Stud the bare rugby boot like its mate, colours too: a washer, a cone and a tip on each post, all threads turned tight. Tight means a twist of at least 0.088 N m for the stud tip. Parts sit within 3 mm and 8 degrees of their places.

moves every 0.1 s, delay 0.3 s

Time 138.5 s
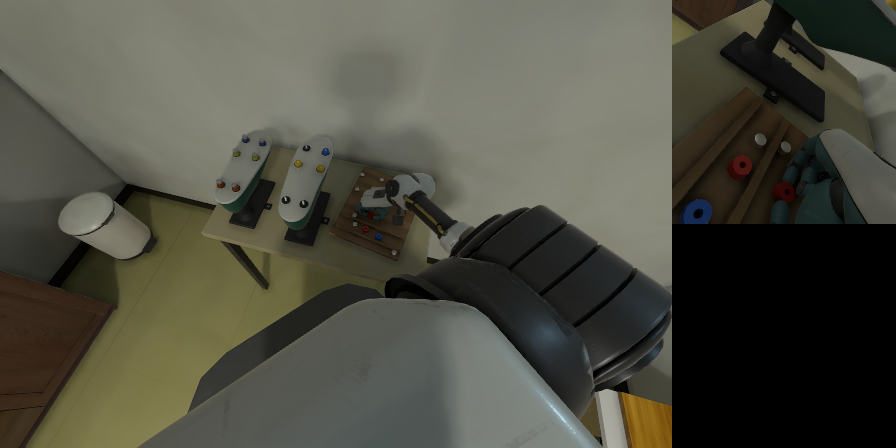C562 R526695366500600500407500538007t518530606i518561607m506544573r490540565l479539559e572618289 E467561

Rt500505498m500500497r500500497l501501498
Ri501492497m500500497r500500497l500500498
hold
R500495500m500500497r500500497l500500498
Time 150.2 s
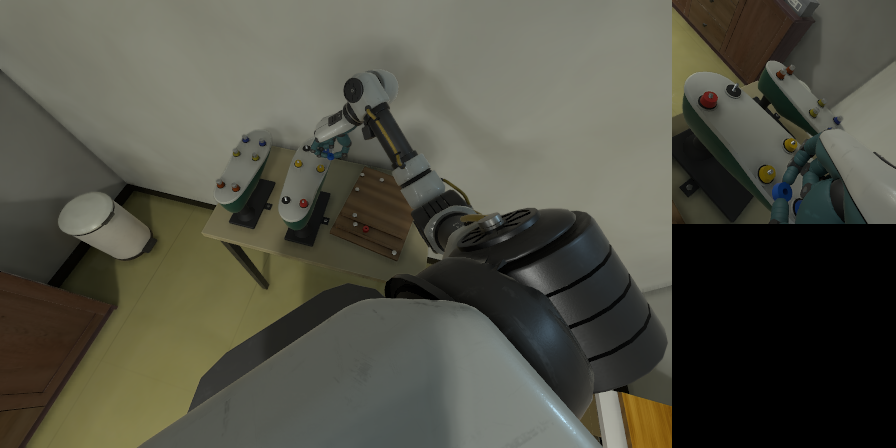C562 R490642387499600499400499500007t518531607i518561608m506544563r490542556l478541551e542611318 E467561

R478506520
R489505510501499499500
hold
R500498499501500500500
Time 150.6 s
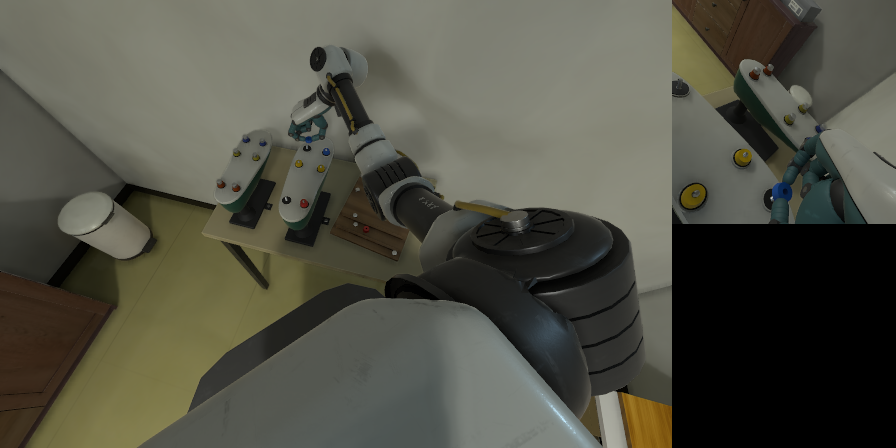C562 R477643399500600499400500494007t518531607i518561608m506544563r490542556l478541551e523601327 E467561

hold
hold
hold
hold
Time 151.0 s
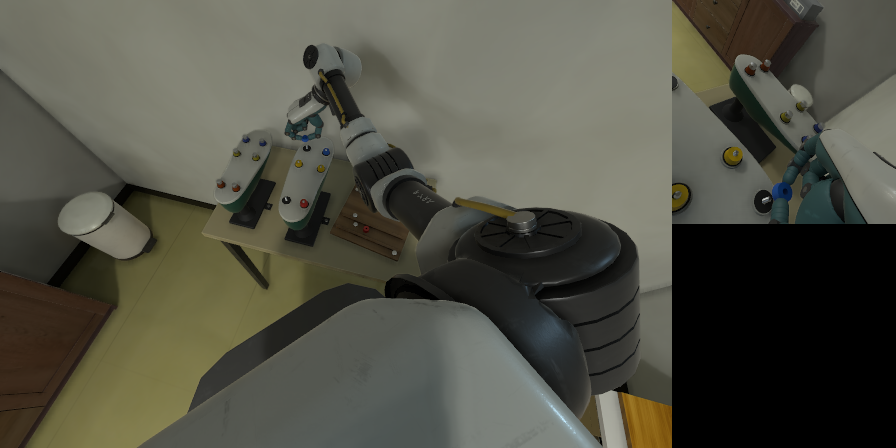C562 R476644400500600500400500493007t518531607i518561608m506544563r490542556l478541551e520600328 E467561

R500498498
hold
hold
R500498498
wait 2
R500503498
R501508499
R501510499
